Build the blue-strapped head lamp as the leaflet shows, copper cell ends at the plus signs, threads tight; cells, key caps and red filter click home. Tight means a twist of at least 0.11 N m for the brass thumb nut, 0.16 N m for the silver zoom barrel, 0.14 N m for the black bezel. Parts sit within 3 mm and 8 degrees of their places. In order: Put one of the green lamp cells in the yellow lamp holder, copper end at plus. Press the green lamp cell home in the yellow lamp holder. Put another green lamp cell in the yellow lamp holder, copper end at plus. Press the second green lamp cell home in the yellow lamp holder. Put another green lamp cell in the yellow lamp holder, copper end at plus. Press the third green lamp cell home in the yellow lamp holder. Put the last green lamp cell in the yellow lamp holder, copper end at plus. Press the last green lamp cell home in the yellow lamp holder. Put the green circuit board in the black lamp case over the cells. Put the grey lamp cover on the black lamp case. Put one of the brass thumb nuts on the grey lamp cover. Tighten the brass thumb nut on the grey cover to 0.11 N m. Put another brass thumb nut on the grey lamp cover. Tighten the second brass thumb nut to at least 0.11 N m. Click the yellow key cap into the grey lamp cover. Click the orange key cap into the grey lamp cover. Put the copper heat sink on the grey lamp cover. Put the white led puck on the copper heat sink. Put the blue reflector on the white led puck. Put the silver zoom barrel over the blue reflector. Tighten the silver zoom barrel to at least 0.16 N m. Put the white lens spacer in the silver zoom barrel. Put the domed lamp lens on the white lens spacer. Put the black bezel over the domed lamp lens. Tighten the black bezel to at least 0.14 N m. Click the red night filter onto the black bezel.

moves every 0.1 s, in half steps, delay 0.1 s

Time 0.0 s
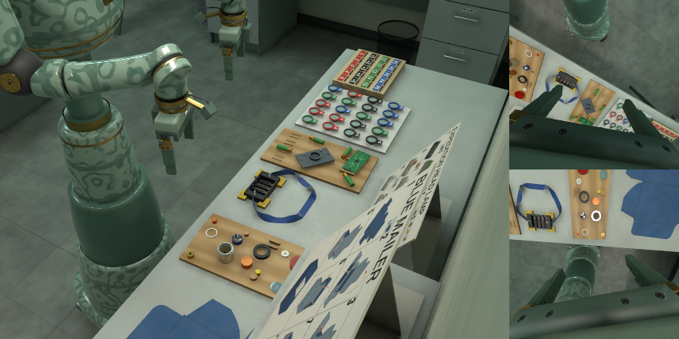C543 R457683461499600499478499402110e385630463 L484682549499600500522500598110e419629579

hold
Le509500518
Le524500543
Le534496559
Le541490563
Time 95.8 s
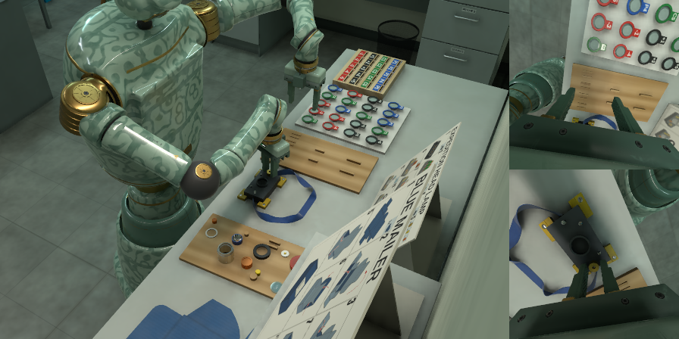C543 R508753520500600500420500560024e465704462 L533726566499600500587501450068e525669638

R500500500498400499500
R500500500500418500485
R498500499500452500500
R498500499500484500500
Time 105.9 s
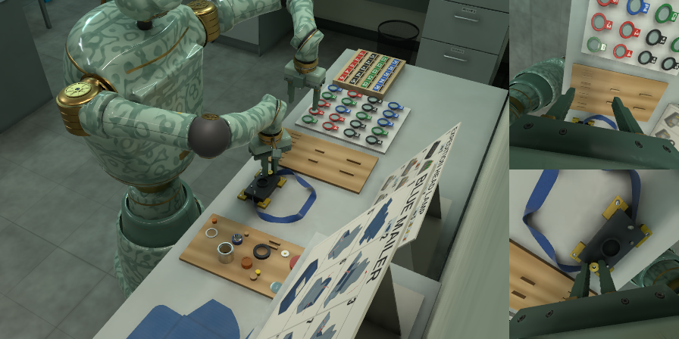C543 R508753520500600500408500461017e473671463 L533726566499600500587501450068e525669638

R500498500500500500510
R500498500500500500507
hold
hold
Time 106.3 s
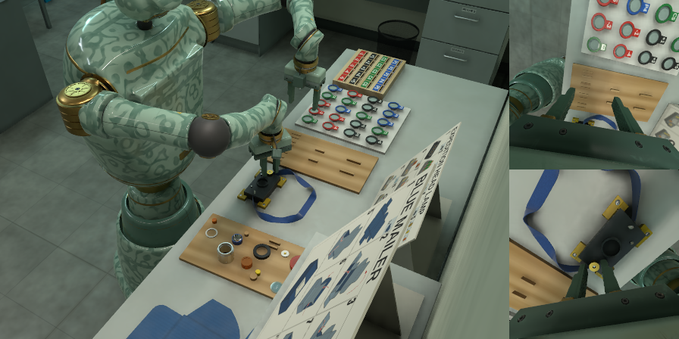C543 R508753520500600500408500461024e473671463 L533726566499600500587501450068e525669638

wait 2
R498490499
R500480494501496498500
R501474469501476498500
R505472439498452499500
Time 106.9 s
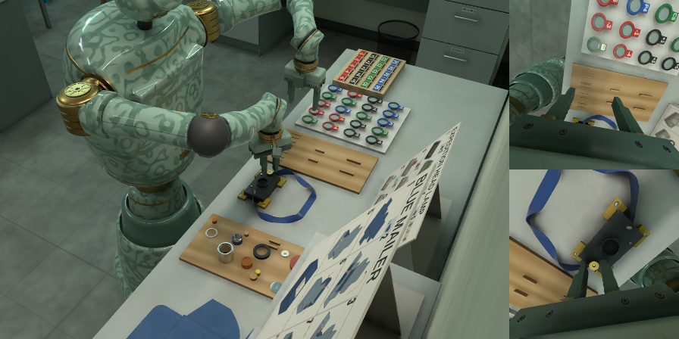C543 R508751519501600500409500458024e472669460 L533726566499600500587501450068e525669638

R508478408500432500500
R509486392500418500503
R510490383498410499500
R510494383497410501500
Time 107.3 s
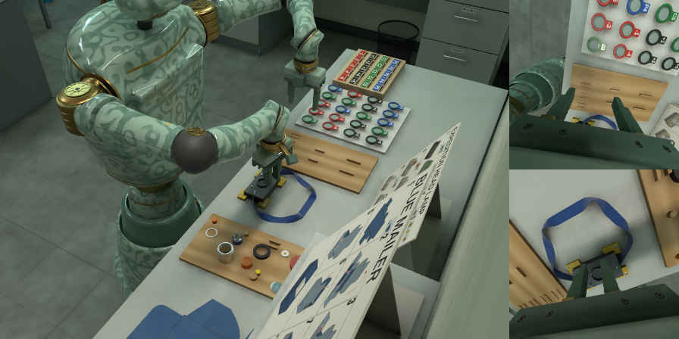C543 R510746498501600500444501417027e463672444 L533726566499600500587501450068e525669638

R512496382499410502500
R511498384500410500500
R510500383498410499500
R510502382498410499500
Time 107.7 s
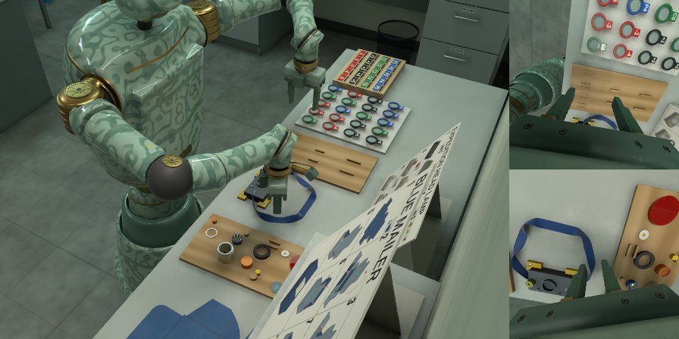C543 R512746472500600500510500400027e452678432 L533726566499600500587501450068e525669638

R512502382498408499500
R511504384498410499500
R511506384498410499500
R511508384498410499500
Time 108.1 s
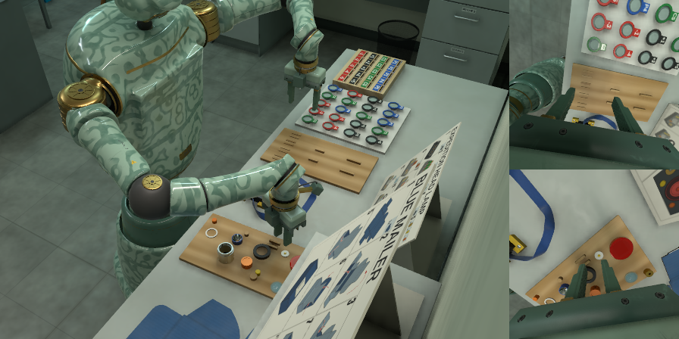C543 R514746446500600500571500430027e445683427 L533726566499600500587501450068e525669638

R510512388499412497500
R510516396499418497500
R508518423496440499500
R507518452496462499500
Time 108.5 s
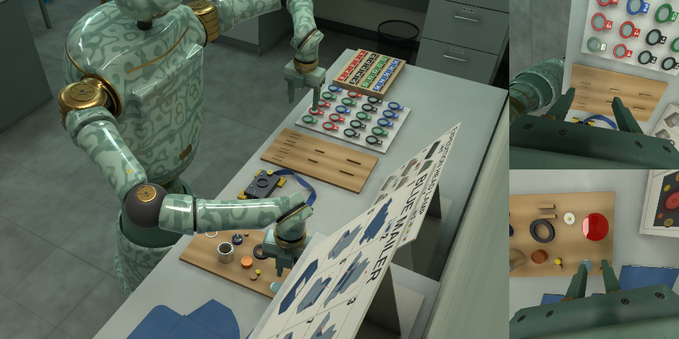C543 R516750422499600501599501485027e445688428 L533726566499600500587501450068e525669638

R505512478499480497500
R503504497499494497500
hold
hold
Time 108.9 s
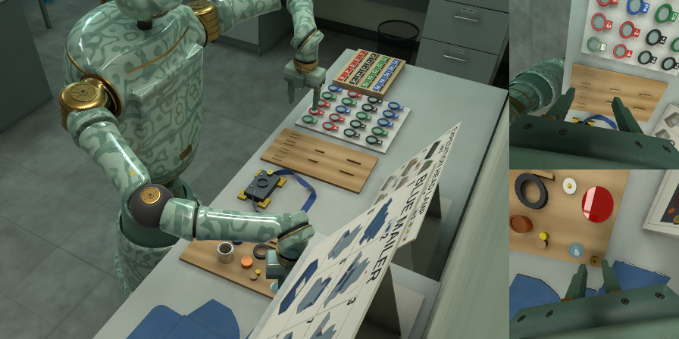C543 R516752418500600500600500497027e445689429 L533726566499600500587501450068e525669638

hold
R500498500
hold
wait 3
R501512503
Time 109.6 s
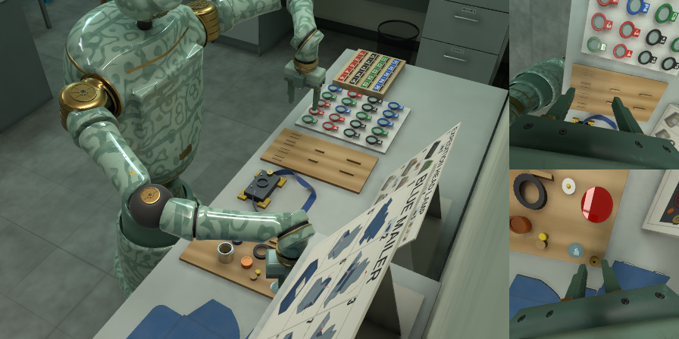C543 R517752418500600499600500497027e445689429 L533726566499600500587501450068e525669638

R501524503
R501524503499500502500
R499518502
hold
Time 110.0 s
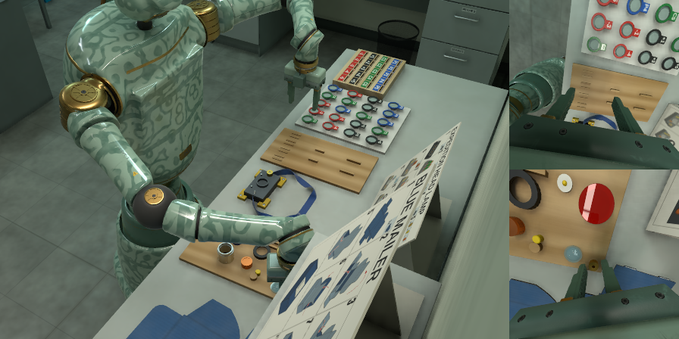C543 R517757418499600499600501497027e447691431 L533726566499600500587501450068e525669638

hold
hold
R500498500500500500496
hold
hold
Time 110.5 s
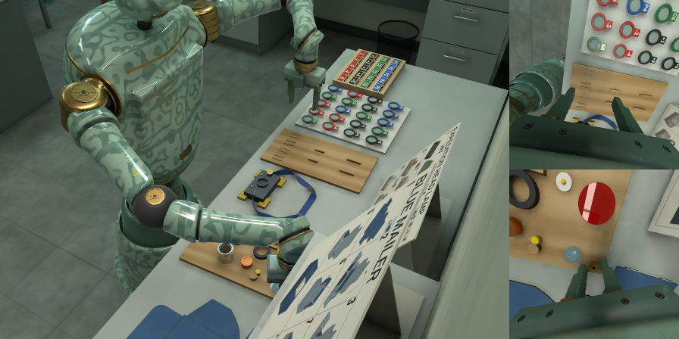C543 R517757418499600499600501497027e447691431 L533726566499600500587501450068e525669638

hold
R498500499500500500497
R498500499500500500493
hold
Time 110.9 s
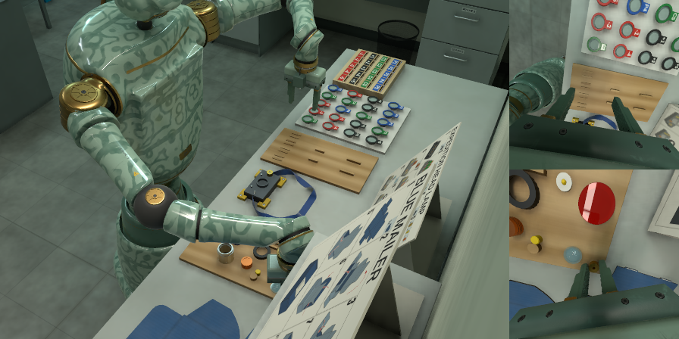C543 R517757418499600499600501497017e447691431 L533726566499600500587501450068e525669638

R500500500500500500492
hold
hold
hold
R500492500
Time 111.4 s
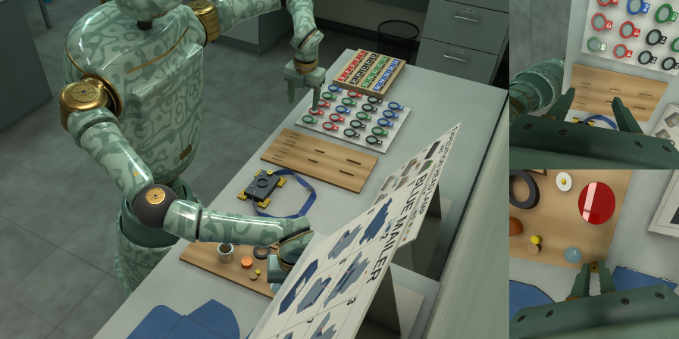C543 R517757418499600499600501497017e447691431 L533726566499600500587501450068e525669638

R498484506501496498500
R491470529501472498500
R484460558500442500500
R477460585499416502500
